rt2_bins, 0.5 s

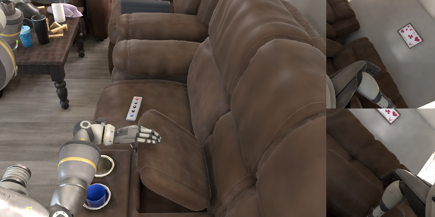R 712 92 815, 68 0 -73, 73 -1 68, 81, tips 13 -12 103, 17 86 105, 3 90 105, -11 90 102, -24 88 86. L 420 407 1187, 68 -72 16, -73 -67 14, 81, tips 13 10 103, 18 -89 104, 3 -89 105, -11 -90 102, -24 -88 86. Camera 718 -597 1561, 5 76 -65, 100 -3 3

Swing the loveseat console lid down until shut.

0 100 128 53 128 126 129 0 128 129 128 128 128 128 128 128 128 128 128 128 128 128 128 128 128 128 128 128 128 0 128 128 128 128 128 128 128 128 128 128 128 128 128 128 128
